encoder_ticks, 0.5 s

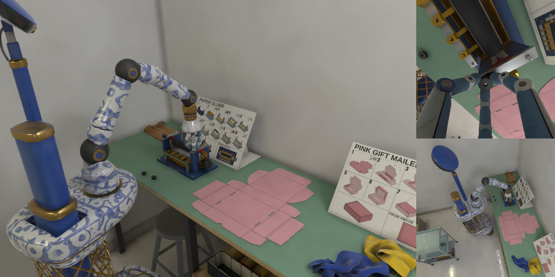R joints 23 27 3 102 -2 51 58, 488 -164 151, 0 0 -100, 21 -98 0, 19, tips 0 -18 147, 15 8 146, -16 8 147. Torso joints 517. Base. Camera -745 -1068 915, 75 50 -43, 53 -85 -6
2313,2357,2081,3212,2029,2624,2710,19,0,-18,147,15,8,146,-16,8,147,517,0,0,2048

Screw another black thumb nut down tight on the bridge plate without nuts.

2172,2363,1901,3207,2129,2634,3373,5,0,-6,141,1,3,140,-2,1,139,517,0,0,2048
